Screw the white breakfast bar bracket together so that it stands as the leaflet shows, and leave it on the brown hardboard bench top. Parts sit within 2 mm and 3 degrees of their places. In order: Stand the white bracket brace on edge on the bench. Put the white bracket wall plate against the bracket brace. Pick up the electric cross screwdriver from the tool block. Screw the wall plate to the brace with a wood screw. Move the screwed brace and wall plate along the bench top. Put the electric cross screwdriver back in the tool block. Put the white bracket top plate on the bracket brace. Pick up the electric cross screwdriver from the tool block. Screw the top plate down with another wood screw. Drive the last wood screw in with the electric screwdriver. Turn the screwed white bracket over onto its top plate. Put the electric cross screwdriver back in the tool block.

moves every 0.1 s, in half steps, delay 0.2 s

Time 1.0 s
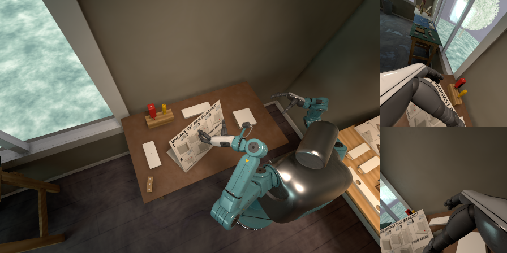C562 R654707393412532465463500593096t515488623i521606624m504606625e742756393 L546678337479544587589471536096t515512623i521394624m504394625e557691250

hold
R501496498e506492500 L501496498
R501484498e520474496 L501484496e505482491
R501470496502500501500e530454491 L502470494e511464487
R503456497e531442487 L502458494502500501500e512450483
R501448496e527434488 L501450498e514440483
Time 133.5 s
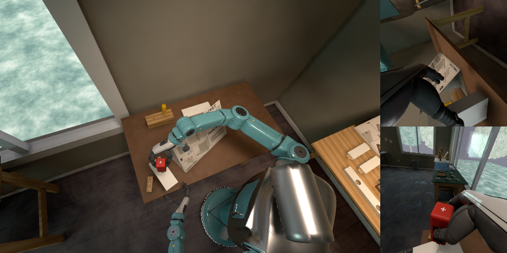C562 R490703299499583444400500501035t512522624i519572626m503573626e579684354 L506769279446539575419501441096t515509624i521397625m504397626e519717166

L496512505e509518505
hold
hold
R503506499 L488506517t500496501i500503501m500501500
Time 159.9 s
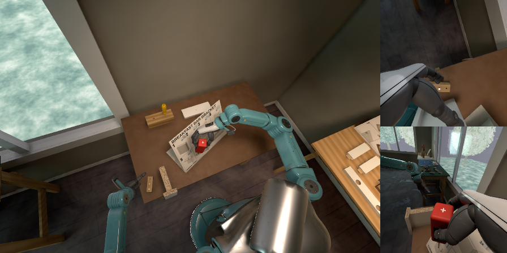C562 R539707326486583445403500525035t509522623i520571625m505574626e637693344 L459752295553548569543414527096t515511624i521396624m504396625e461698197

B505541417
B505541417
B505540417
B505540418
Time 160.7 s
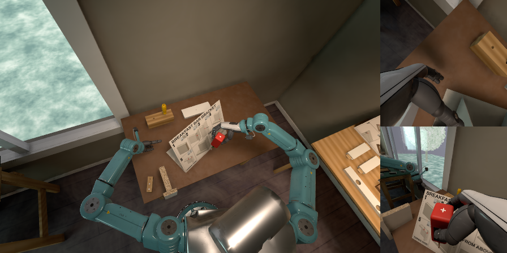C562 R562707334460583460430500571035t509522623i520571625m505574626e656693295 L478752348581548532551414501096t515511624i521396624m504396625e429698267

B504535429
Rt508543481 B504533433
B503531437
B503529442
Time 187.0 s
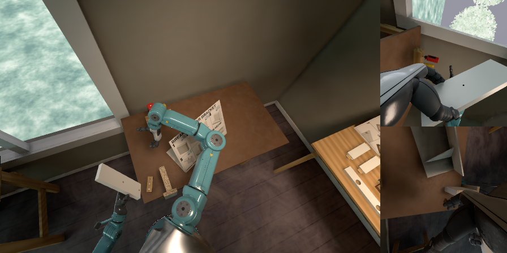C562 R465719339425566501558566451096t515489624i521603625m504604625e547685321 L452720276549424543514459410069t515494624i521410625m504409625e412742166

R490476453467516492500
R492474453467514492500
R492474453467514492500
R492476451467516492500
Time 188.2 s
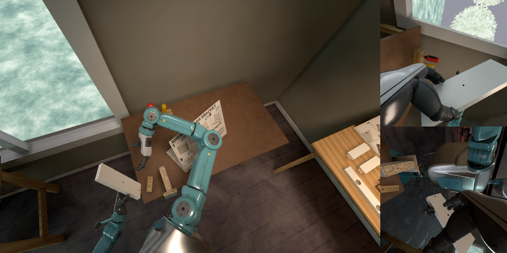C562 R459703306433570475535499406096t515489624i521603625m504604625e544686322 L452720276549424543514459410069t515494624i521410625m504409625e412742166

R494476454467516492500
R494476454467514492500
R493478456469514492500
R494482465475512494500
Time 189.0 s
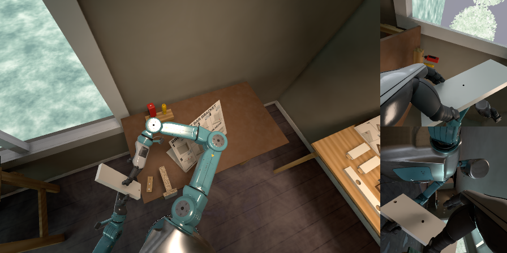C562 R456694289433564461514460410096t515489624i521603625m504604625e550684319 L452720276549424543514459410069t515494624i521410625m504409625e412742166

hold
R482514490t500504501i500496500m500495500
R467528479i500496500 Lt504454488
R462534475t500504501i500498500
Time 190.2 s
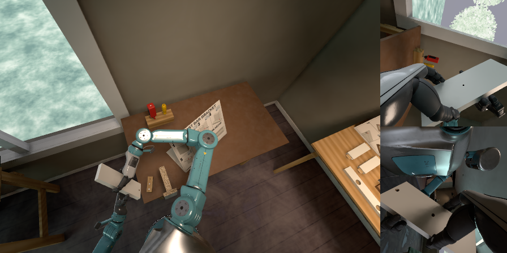C562 R445704282433563461514459410080t515500625i521594628m504597625e541690323 L452720276549424543514459410069t515493624i521410625m504409625e412742166

Rt500505500i501505498m500495500
Ri500504498
Rt500506500m500495500
R500500500501498498500t500505500m500495500
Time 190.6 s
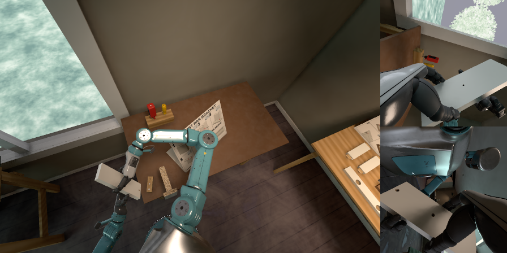C562 R445704282433563461514459410084t515497624i521596627m504597625e541690323 L452720276549424543514459410069t515494624i521410625m504409625e412742166

Rt500505500i500504498m500495500
R500500500500500500500t500505500i501508498m500495500
Rt500501500m499500500
Rt500517500i500496501m500494500
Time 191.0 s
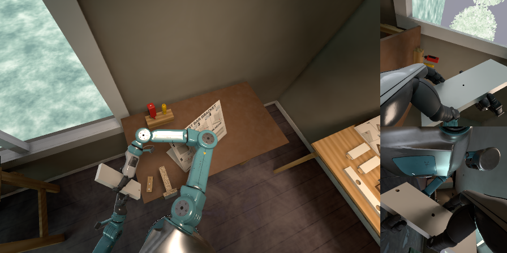C562 R445704282434564461515459410076t516503624i521597627m504591625e540690323 L452720276549424543514459410069t515494624i521410625m504409625e412742166

Rt501535496i499480503m500488499
Rt503547490i499470503m500483498
Ri499476501m500480497
Rt504546489i499476500m500478497
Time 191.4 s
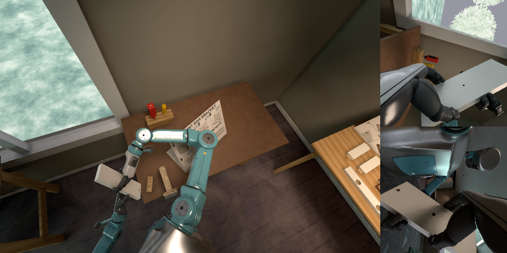C562 R445704282433563461514459410070t515507625i521593628m504592625e540690323 L452720276549424542514459410069t515494624i521410625m504409625e412742166

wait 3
Lt503464494i499525498m500513499
Lt501487500i500508500m500504500
Lt500501500i500499500m500499500
Lt500501500i500499500m500499500
Lt500501500i500498500m500498500
Li500497500m500497500
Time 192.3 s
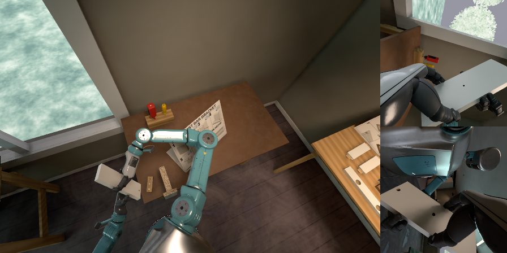C562 R445704282433564461515460410070t515507625i520592628m504591625e540690323 L452720276549424543514459410074t515498624i521409625m504408625e412742166

L500502500t500504499i500494500m500494500
Lt501511499i500490500m500489500
Lt501514499i500491500m500488500
Lt500509500i500493499
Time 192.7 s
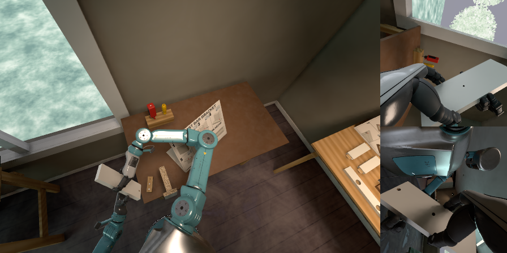C562 R445704282434563461515459410070t516507625i520592628m504591625e540690323 L452720276549424543514459410082t515500624i521404625m504404626e412742166

Rt501546488m501479497 Lt500502500
Li500499500m500500499
Lt500498501i500501501m500502500
Lm500503500
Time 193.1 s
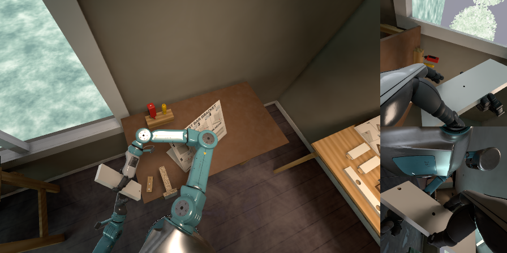C562 R445704282434563461515459410070t517507625i520592628m504592625e540690323 L452720276549424543514459410096t515512623i521395624m504394626e412742166

hold
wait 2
Rt500545489
hold
hold
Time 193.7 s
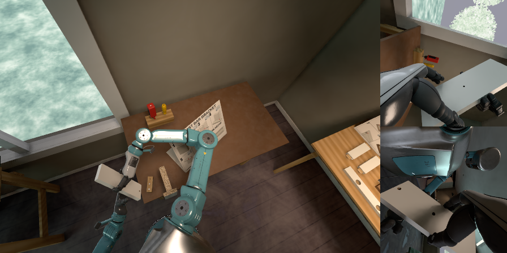C562 R445704282433563461514459410070t517507625i520592628m504592625e540690323 L452720276549424543514459410096t515510624i521398625m504397625e412742166

L490516491
L479534481
L471546474
L465546470497498501500
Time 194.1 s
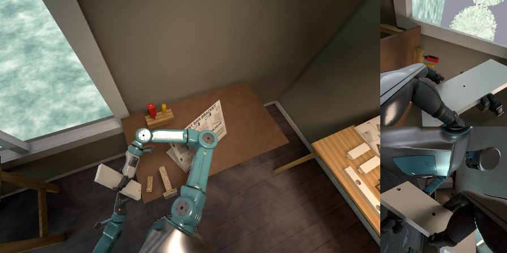C562 R445704282433563461514459410070t516507625i520592628m504592625e540690323 L451722274549424543514459410096t515510624i521398625m504397625e410741164

L456536467493496508500
R500498500501500498500 L444524463488492517500
R500498500502504492500 L439508466486488525500
R499498502502508486500 L439498468483486528500
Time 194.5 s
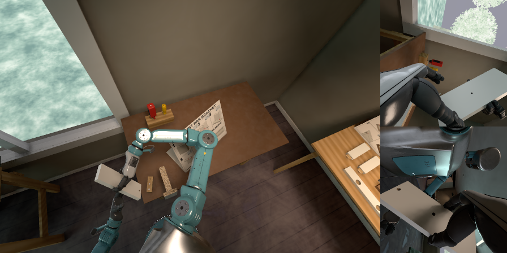C562 R445704282434564461514459410070t516507625i520592628m504592625e540690323 L442731268551427546518456412096t515510624i521398625m504397625e405738156

R499498504503512478500 L441492469481486527500
R498498506505516470500 L443490469480486529500
R499498504506518466500 L443490469482486530500
R499498504506518466500 L441492469483484528500
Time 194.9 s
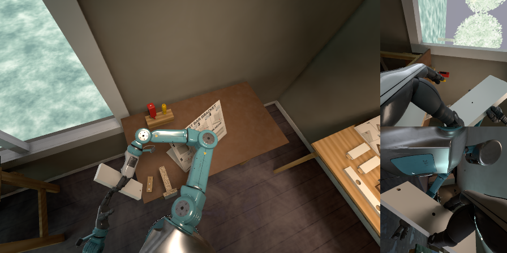C562 R445704283438570465506460409070t515507625i520592628m504592625e540690323 L431732263557443558534452419096t515510624i521398625m504397625e400735146

R498498506506518468500 L443490469483484528500
R496498505506518468500 L443490469481486527500
R498500506506518466500 L442490471481486527500
R500502506506518466500 L442490471483486528500
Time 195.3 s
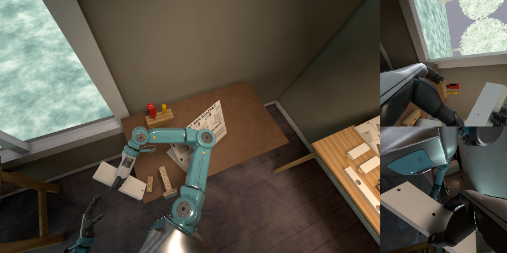C562 R445705284453585476484465408070t515507625i520592628m504592625e537689324 L419730257560464571553451431096t515510624i521398625m504397625e400732134

R508508509504520468500 L445490470482486530500
R515514511503522470500 L445490470482484530500
R524522516503524471500 L446492472481484527500
R532528519502526473500 L446492472481486527500e488470477
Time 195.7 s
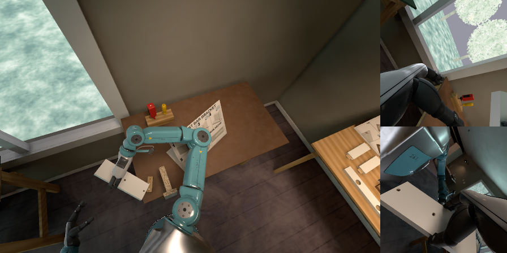C562 R446706286472595484465475410070t515507625i520592628m504592625e532688325 L407729251558487581569455443096t515510624i521398625m504397625e399729127

R543536522500528475500 L444490472483486528500e486466479
R553544525499530477500 L444490472483486528500
R564552529498532479500 L448490473481486527500
R570558531497534482500 L451490476481486526500
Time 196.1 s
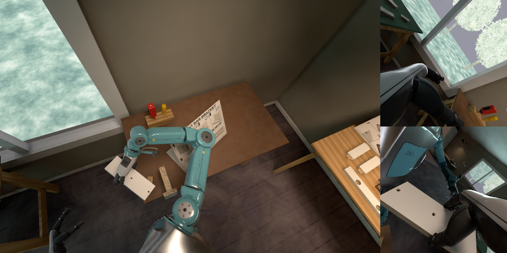C562 R455714291491599489441486420070t515507625i520592628m504592625e541686323 L393728245547512587585466459096t515510624i521398625m504397625e397722121

R576562532497534484500 L460494479487488521500
R580564534499534485500 L473496485491492516500
R580566534499532485500 L485498493
R578566533498532487500e566476450 L494498498
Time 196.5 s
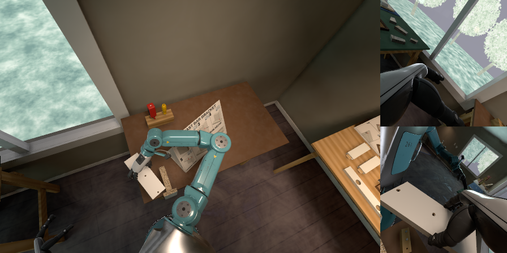C562 R468725296500599488424492435070t515507625i520592628m504592625e556683316 L384727241537528589592477469096t515510624i521398625m504397625e396719119

R566562529497528489500
R550558522499522491500
R528552511500512494500
R511542504
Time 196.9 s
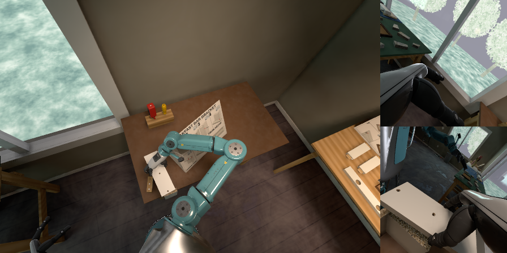C562 R485739303506599485411499455070t515508625i520592628m504592625e569677306 L382727240534531589594479471096t515510624i521398625m504397625e396718118

R502524501
hold
hold
hold
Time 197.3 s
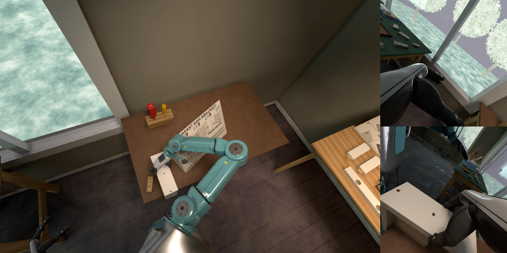C562 R489748304508599485409501459070t515508625i520592628m504592625e570676305 L381727240534531589594479471096t515510624i521398625m504397625e396718118

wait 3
R497496501
hold
R500498500
hold
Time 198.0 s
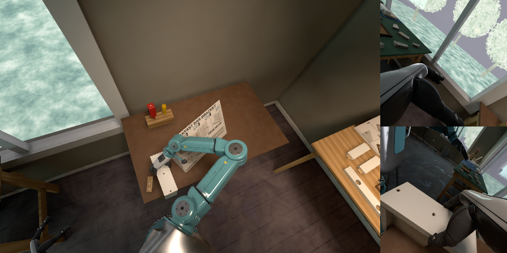C562 R488748304508599485409501459070t515508625i520592628m504592625e569676306 L382727240534531589593479471096t515510624i521398625m504397625e396718118

hold
R501508498496502499500t501538492i501482501m500483498
R501516498494504498500t500531495i501488501m500486499
R501516498t500527496i501491501m500487499
R501512498t500523497i500493501m500488499
Rt500520498i500494501
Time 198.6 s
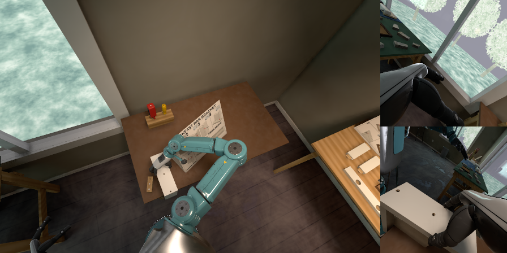C562 R488750304508598483408501461070t514507625i521592628m504592625e569677306 L382727240534531589593479471096t515510624i521398625m504397625e396718118

Rt500518499i500494501m500486499
Rt500517499i500495501
Rt501517499m500487499
Rt501517499i500497500m500488499
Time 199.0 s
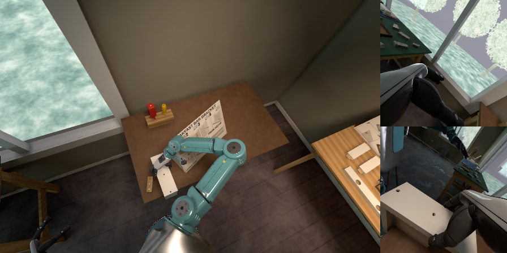C562 R489751304508598482408501461071t514507624i521593627m504593625e569677306 L382727240534531589593479471096t515510624i521398625m504397625e396718118

R499498502500502500500t501516499
hold
R500498500500502500500m501489499
R500498500500502500500
hold
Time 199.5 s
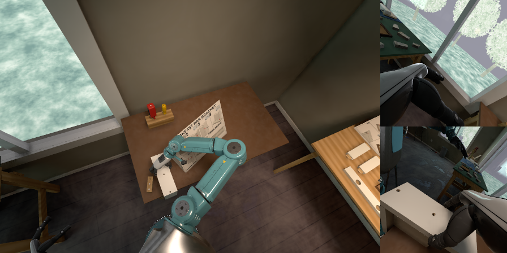C562 R488751304508598482408501462071t515507624i521594627m504592625e569677306 L382727240534531589593479471096t515510624i521398625m504397625e396718118

hold
Rt500508500i500499500m500494500
Rt500499500i499500500m500499500
Ri500501500m500501500
Rt500499500i500502500m500502500
Rt500499500i500502500m500502500
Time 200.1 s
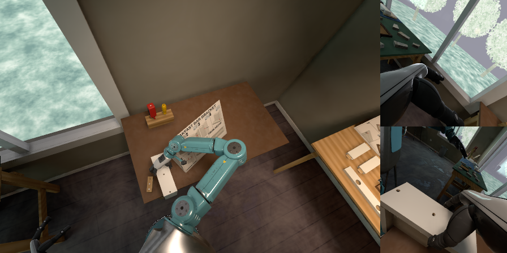C562 R488751304508598482407501462074t515505624i521594627m504593625e569677306 L382727240534531589593479471096t515510624i521398625m504397625e396718118

Rt500498500i500503500m500503500
Rt500489500i500506499m500505500
Rt500490500i500506498m500504500
hold
Rt501499500
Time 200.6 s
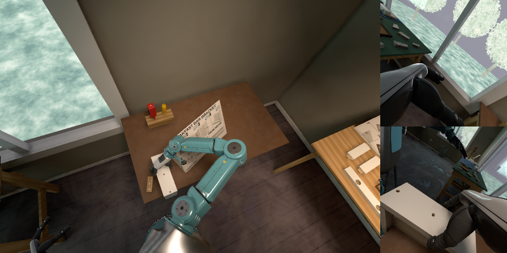C562 R488751304508598482407501462082t514501625i521599626m504597625e569677306 L382727240534531589593479471096t515510624i521398625m504397625e396718118

Ri500499500
Ri500498501
Ri500497501
Ri500497500
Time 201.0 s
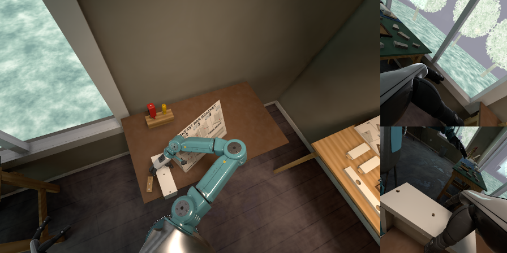C562 R488751304508598482407501462092t515494624i521602625m504599625e569677306 L382727240534531589593479471096t515510624i521398625m504397625e396718118

hold
hold
hold
R500502500
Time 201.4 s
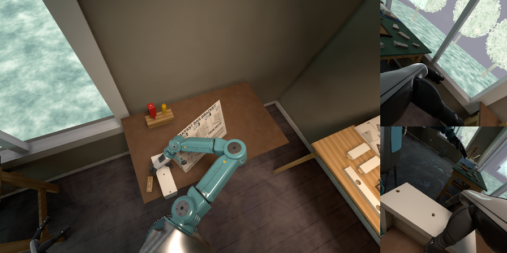C562 R488751304508598482407501462090t515495625i521599625m504599625e569677306 L382727240534531589593479471096t515510624i521398625m504397625e396718118

hold
hold
hold
R497478501
R494454505500502500500
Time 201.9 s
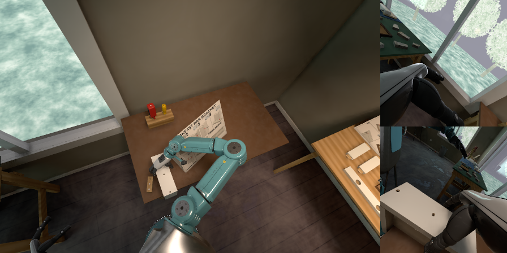C562 R488751304508598482407501462090t515495625i521599625m504599625e569677306 L382727240534531589593479471096t515510624i521398625m504397625e396718118

R490440512497508503500
R485440520493514508500
R481454532489522515500e514508488
R480468538488528519500
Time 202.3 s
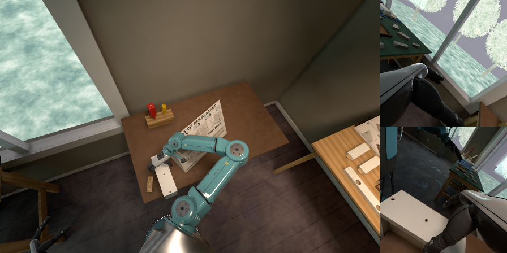C562 R487742305506598481406499466090t515495625i521599625m504599625e570676305 L382727240534531589593479471096t515510624i521398625m504397625e396718118

R478474541485530520500
R477476541485530520500
R477476541488530519500
R478476541488532519500
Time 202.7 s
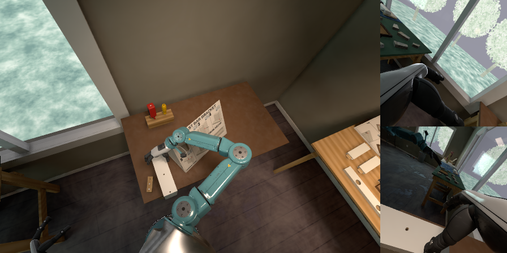C562 R482734313488595472402483486090t515495625i521599625m504599625e573677302 L382727240534531589593479471096t515510624i521398625m504397625e395718118

R479476540487532521500
R477476539487530521500
R477476539485530520500
R477476539485530520500
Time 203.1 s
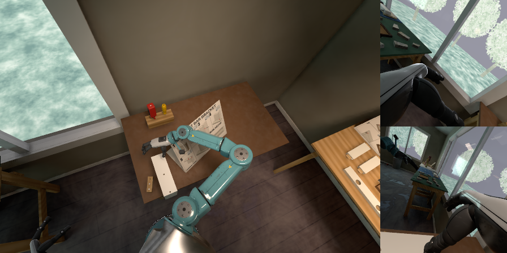C562 R476729322467589469406469510090t515495625i521599625m504599625e574678301 L382727240534531589593479471096t515510624i521398625m504397625e396718118

R478478537488532519500
R478478537488532519500
R480480538488532517500e506520495
R482484538486532517500
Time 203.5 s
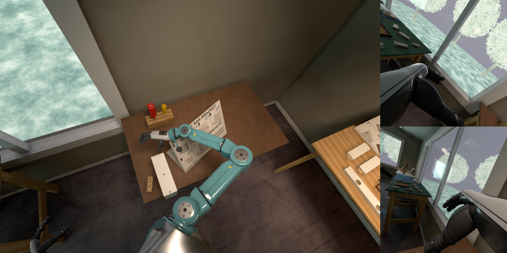C562 R470723331445578470418457537090t515495625i521599625m504599625e575681301 L382727240534531589593479471096t515510624i521398625m504397625e395718118

R484486537487534515500
R487488536488536513500
R488490536488536511500
R491494535489536509500
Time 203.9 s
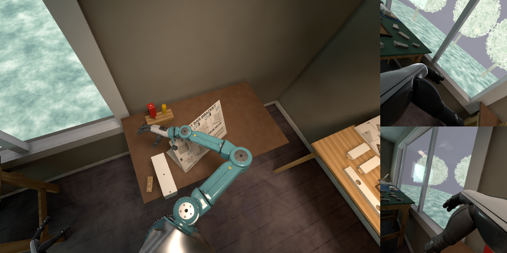C562 R467720338433570477432453557090t515495625i521599625m504599625e575684300 L382727240534531589593479471096t515510624i521398625m504397625e395718118

R493496536487536506500
R495498534488536505500
R497502535489536503500
R500504534487538500500
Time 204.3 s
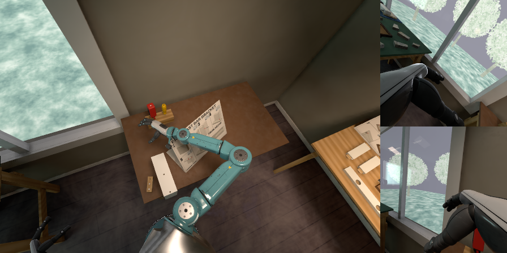C562 R465718347423564492456457578090t515495625i521599625m504599625e575682301 L382727240534531589594479471096t515510624i521398625m504397625e395718118

R502506534488538498500
R502508532488536498500
R502508532488536498500
R502508532487536496500
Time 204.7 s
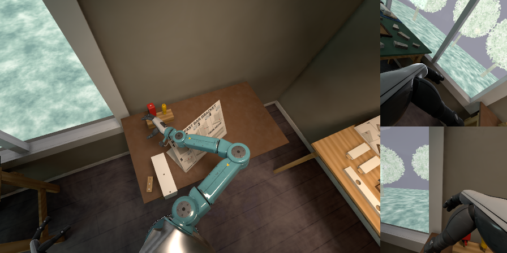C562 R465719354423564505476464590090t515495625i521599625m504599625e572679303 L382727240534531589594479471096t515510624i521398625m504397625e395718118

R504508533487536496500
R502510532487538496500
R502510532487538496500
R502510532487536496500
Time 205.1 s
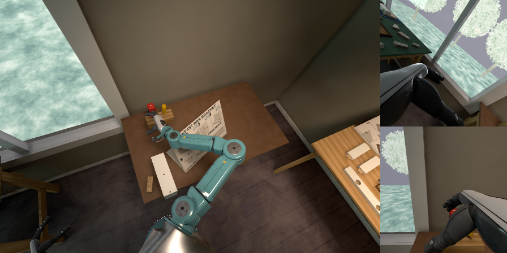C562 R466721362428566518500473596090t515495625i521599625m504599625e568678307 L382727240534531589594479471096t515510624i521398625m504397625e395718118

R502508532489536496500
R502506534489538496500
R502506534489538496500
R502508534487536496500
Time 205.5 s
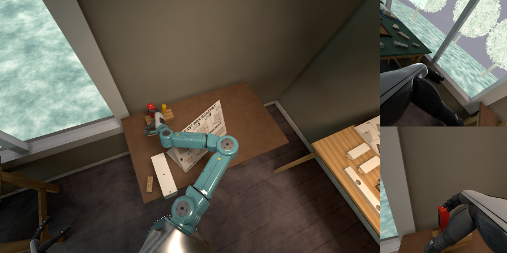C562 R467723369436570530525482595090t515495625i521599625m504599625e562681312 L382727240534531589594479471096t515510624i521398625m504397625e395718118

R502508534487536496500
R502508534489536496500
R502508534489538496500
R502508534488538498500
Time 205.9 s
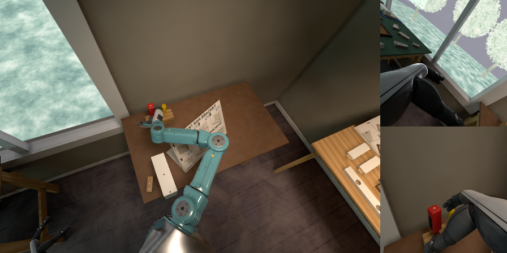C562 R468725378448576540552491585090t515495625i521599625m504599625e550686319 L382727240534531589594479471096t515510624i521398625m504397625e395718118

R499508535488536498500
R501508536487536496500
R502508534487536496500
R500508534489534496500
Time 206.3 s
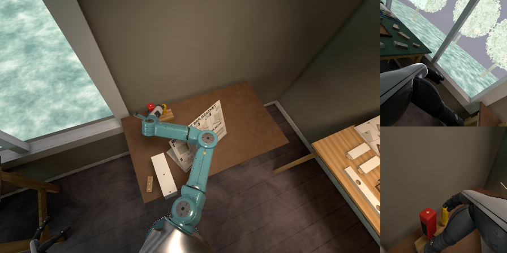C562 R469727384459580544571497571090t515495625i521599625m504599625e541690323 L382727240534531589594479471096t515510624i521398625m504397625e395718118

R500506527492528498500
R500504519494520498500
hold
hold
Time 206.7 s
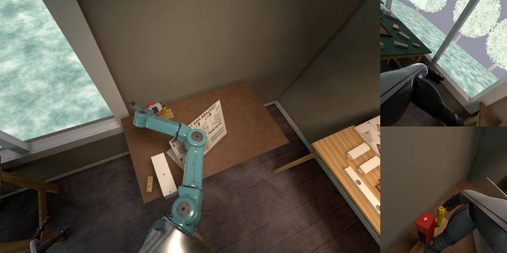C562 R470728391472585545585501552090t515495625i521599625m504599625e527693325 L381727240534531589594479471096t515510624i521398625m504397625e395718118

hold
R500500500500502500500
hold
R500500500500500500500
Rt500505500i500494500m500495500
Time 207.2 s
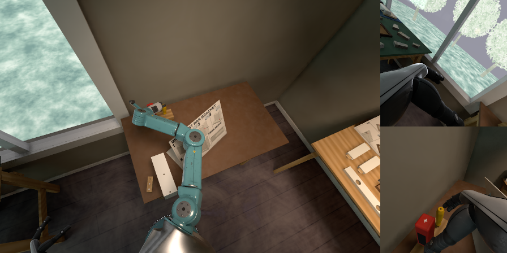C562 R470729391473585545586501550090t515495625i521599625m504599625e526693325 L382727240534531589593479471096t515510624i521398625m504397625e395718118

Rt500511500i500488500m500489500
Rt500511500i500488500m500488500
Rt500510500i500495500m500490500
Rt500503500i500496500m500495500
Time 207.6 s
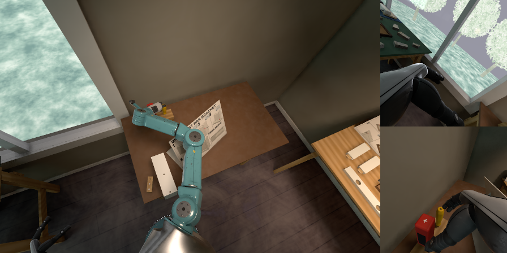C562 R470729391473585545586501551079t515500625i521593625m504594625e526693325 L382727240534531589593479471096t515510624i521398625m504397625e395718118

Rt499500500i500499500m500500499
Rt500503500i500496500m500499500
Rt500501500i500499500
Rt500502500i500498500
Rt500508500i500494500m500496500
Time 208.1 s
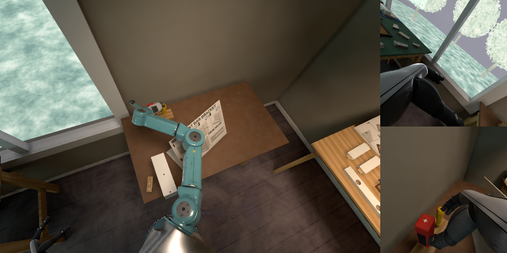C562 R470729391473585545586501551062t515508625i521584625m504586625e526693325 L382727240534531589593479471096t515510624i521398625m504397625e395718118

R496508505t500501500i500499500m500499500
R492524512i500502500
R488536519m500502500
R487540521
R487540521
